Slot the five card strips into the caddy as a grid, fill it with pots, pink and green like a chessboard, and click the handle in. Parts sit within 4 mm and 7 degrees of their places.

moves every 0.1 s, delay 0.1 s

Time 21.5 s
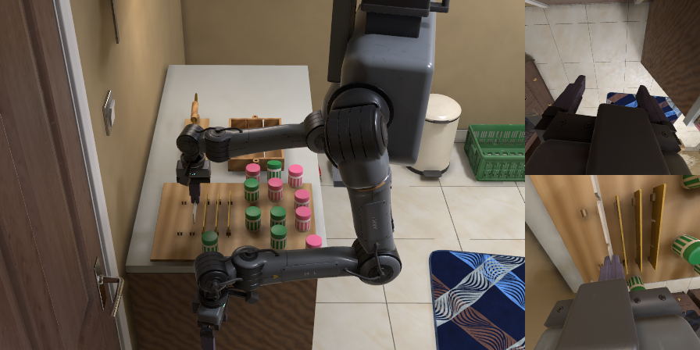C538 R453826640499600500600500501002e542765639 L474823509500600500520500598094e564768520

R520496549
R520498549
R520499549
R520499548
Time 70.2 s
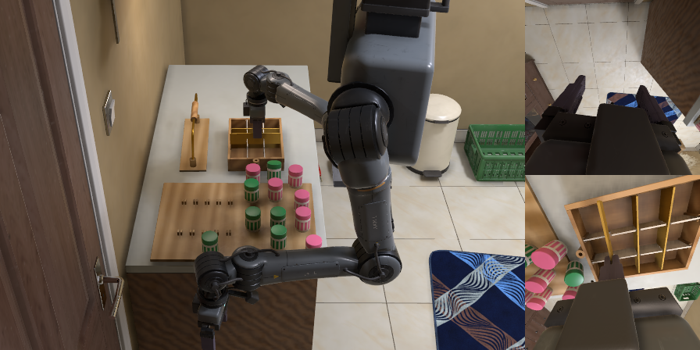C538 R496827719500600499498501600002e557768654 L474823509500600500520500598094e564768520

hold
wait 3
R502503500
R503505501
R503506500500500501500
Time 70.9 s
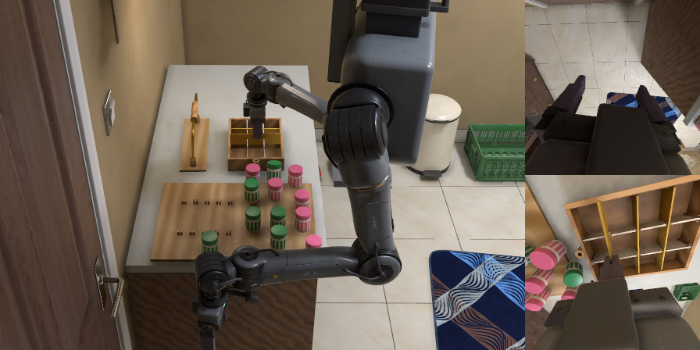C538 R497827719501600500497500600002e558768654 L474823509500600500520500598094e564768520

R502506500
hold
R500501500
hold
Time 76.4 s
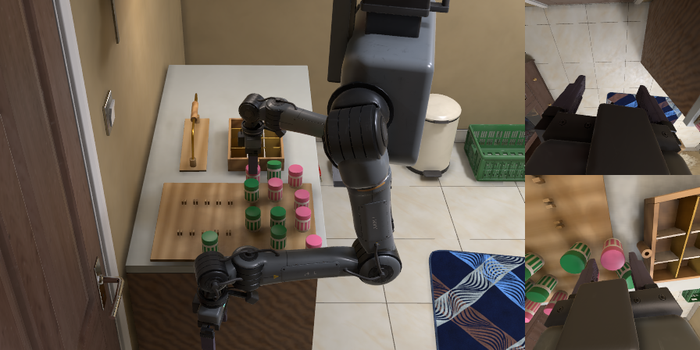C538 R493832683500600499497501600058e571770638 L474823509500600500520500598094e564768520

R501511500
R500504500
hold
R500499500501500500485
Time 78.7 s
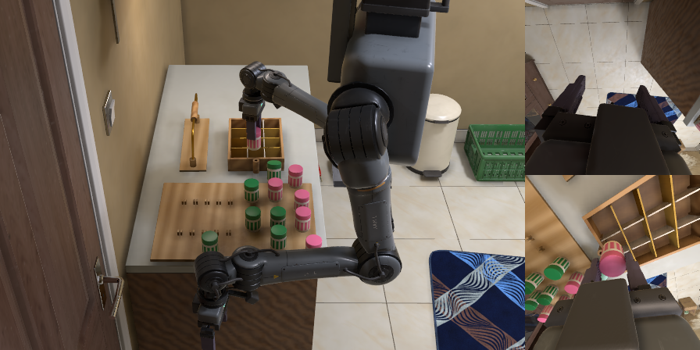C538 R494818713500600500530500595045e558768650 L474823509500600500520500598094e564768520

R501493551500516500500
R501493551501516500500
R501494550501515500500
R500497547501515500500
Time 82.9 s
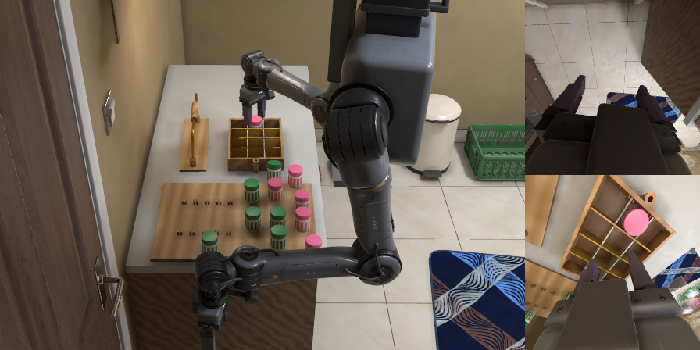C538 R494822734500600501569500573056e551764663 L474823509500600500520500598094e564768520

R499501446
R499501446
R499501447
R499500448
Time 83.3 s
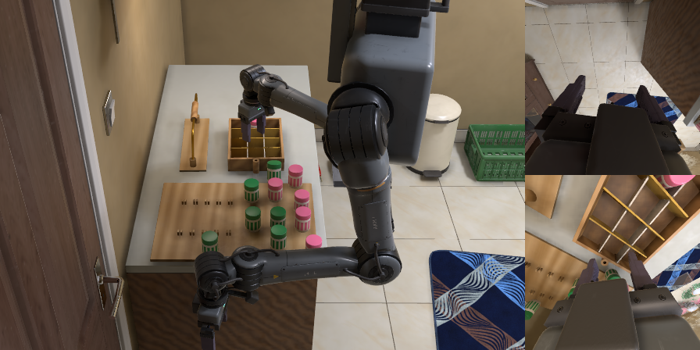C538 R493822710500600500569500573056e561769649 L474823509500600500520500598094e564768520

R499500447
R499500447
R499501448
R499504449
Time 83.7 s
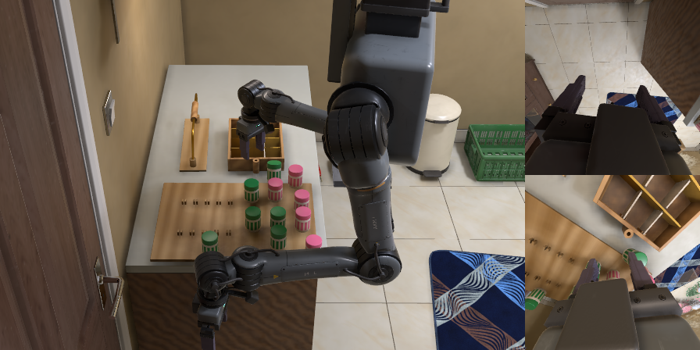C538 R493822686500600500569500573056e571770642 L474823509500600500520500598094e564768520

R499507452
R499511465
R499512481
R500508493
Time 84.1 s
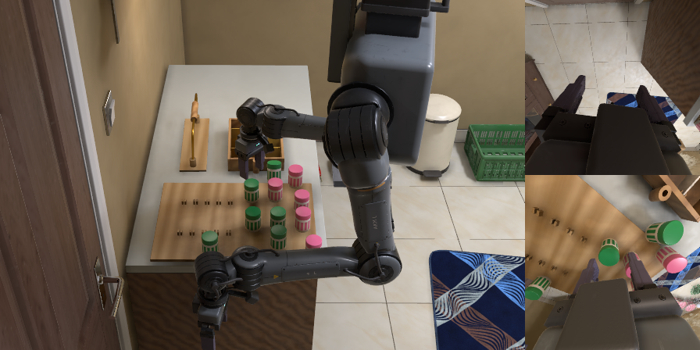C538 R493825666500600500569500573056e579770640 L474823509500600500520500598094e564768520

hold
hold
hold
hold
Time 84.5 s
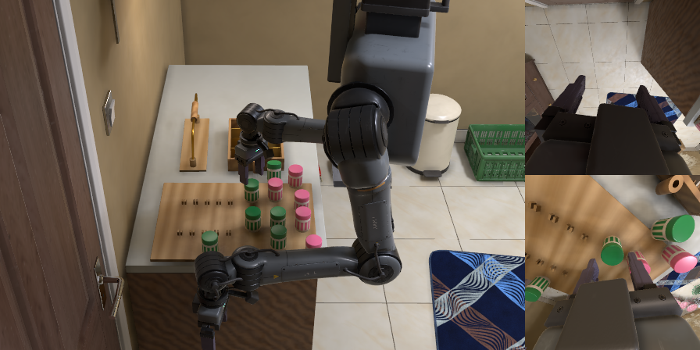C538 R493827664500600500569500573056e579769639 L474823509500600500520500598094e564768520

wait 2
R499509500
R499517500
R500520499
R500518500
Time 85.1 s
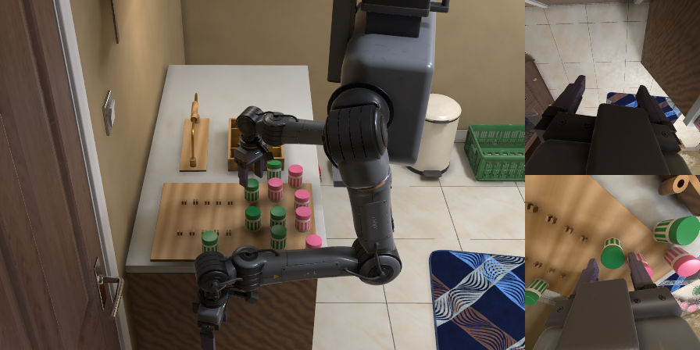C538 R492830664500600500569500573056e578770638 L474823509500600500520500598094e564768520

R500511500
R500504500
hold
R501500500500500500486
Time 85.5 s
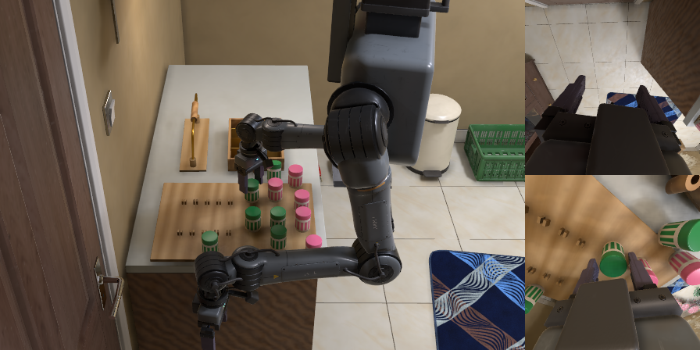C538 R492836664500600500569500573056e577770637 L474823509500600500520500598094e564768520

hold
hold
hold
hold
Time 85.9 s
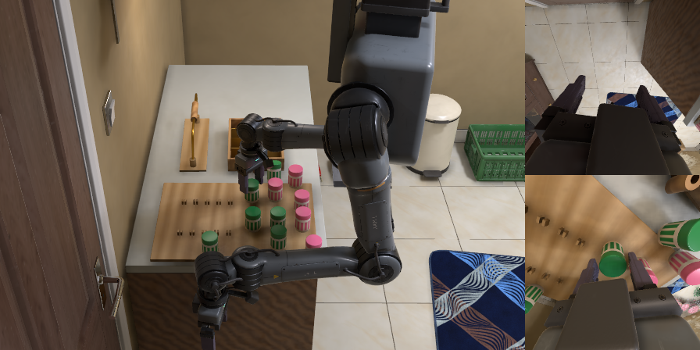C538 R492836664500600500569500573056e578770637 L474823509500600500520500598094e564768520

hold
hold
hold
R500490500500500500496
R500479502
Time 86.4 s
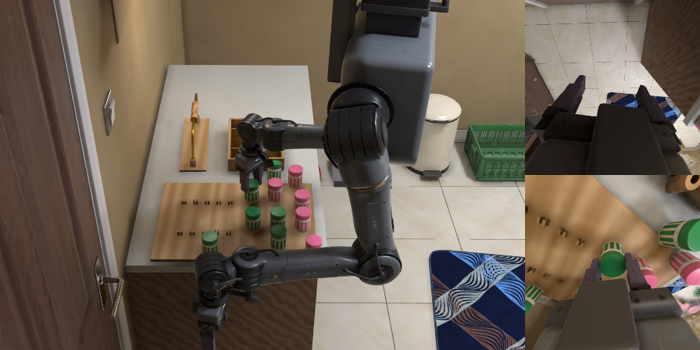C538 R492836664500600500569500573045e578770637 L474823509500600500520500598094e564768520

R501468511
R504462523
R506469536
R508480546
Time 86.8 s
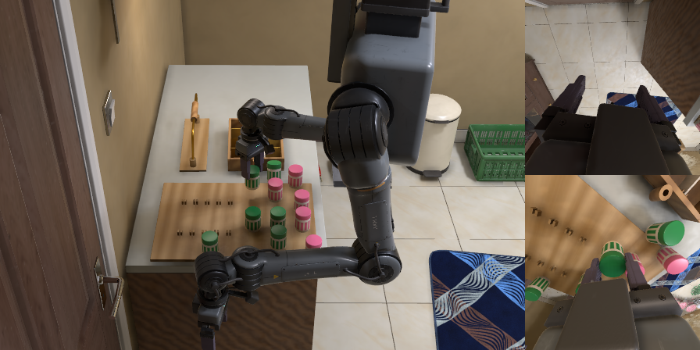C538 R493823669500600500569500573045e578770639 L474823509500600500520500598094e564768520

R509488551
R509493553
R509496554
R509496554
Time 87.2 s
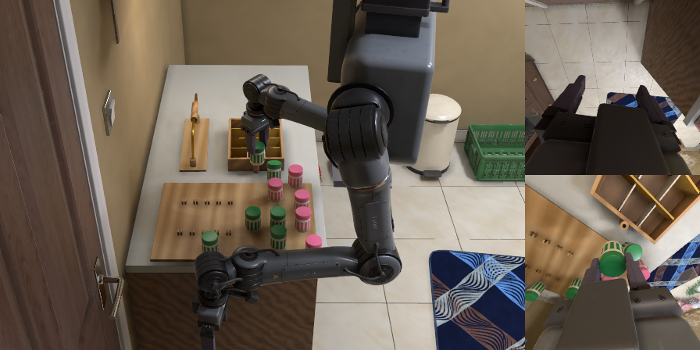C538 R497816691500600499569501573045e572770641 L474823509500600500520500598094e564768520

R509496554
R509496553
R510496553
R510497553
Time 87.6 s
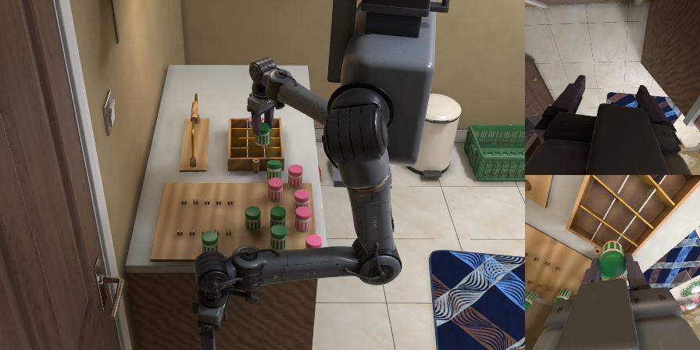C538 R501815715500600499569501573045e563769650 L474823509500600500520500598094e564768520

R509496554
R509496553
R509499552
R509503549
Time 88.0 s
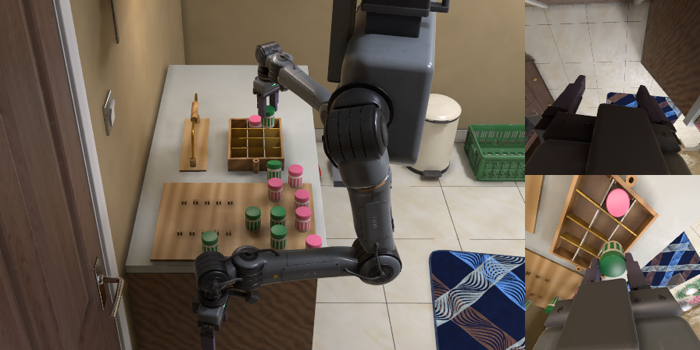C538 R505813739500600499569501573045e555765664 L474823509500600500520500598094e564768520

R507507536
R504511520
R501509507
hold
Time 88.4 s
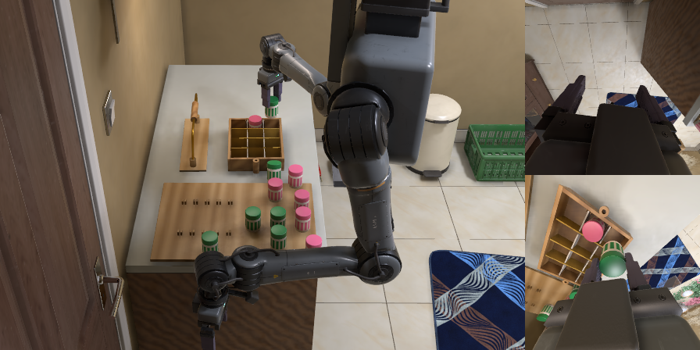C538 R508817755500600499569501573045e551760675 L474823509500600500520500598094e564768520

R500499501
hold
hold
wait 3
R500507500
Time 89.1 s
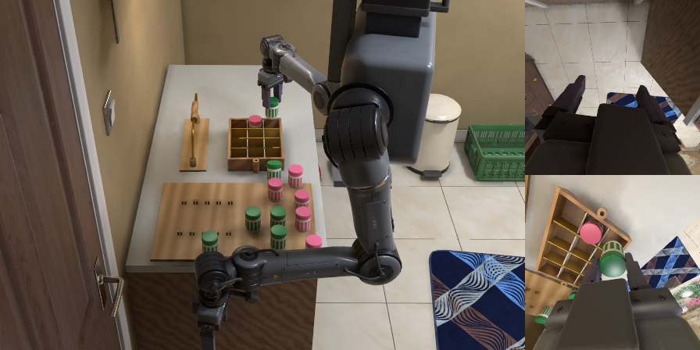C538 R508817755500600500569500573045e551760675 L474823509500600500520500598094e564768520

R499516500
R499523500
R500528500501500500500
R500529500
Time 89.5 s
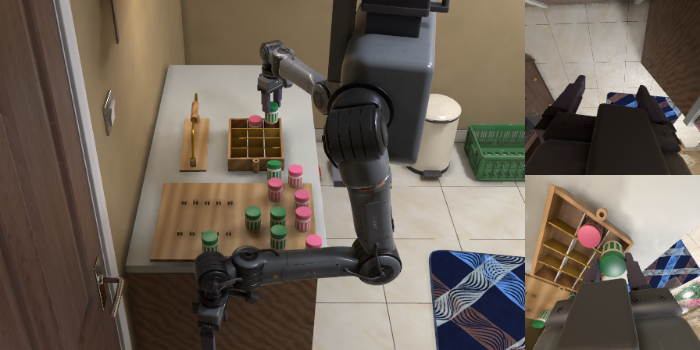C538 R508824755500600499569500573045e550759676 L474823509500600500520500598094e564768520

R500526499
R500519500
R500512500
R500505501
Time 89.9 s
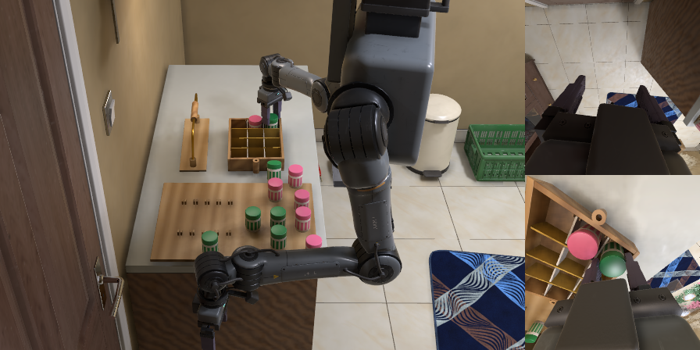C538 R508835755500600500569500573045e550758677 L474823509500600500520500598094e564768520

hold
hold
R500501500500500500511
hold
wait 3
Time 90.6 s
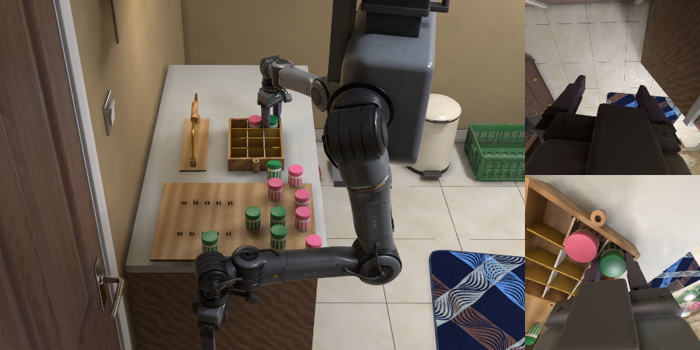C538 R508836755500600500569500573045e549758678 L474823509500600500520500598094e564768520

hold
hold
hold
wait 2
R500490500
